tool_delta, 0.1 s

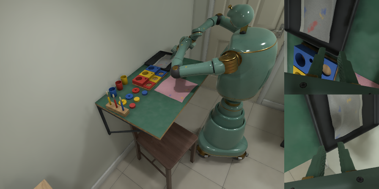R 305 722 1433, -43 85 32, -67 -53 51, 24. L 184 723 1279, -42 85 33, 67 53 -52, 25. Base. Camera 1782, -8 65 76, 99 12 0

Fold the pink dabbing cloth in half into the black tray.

R500500500 L500500500 B500503507
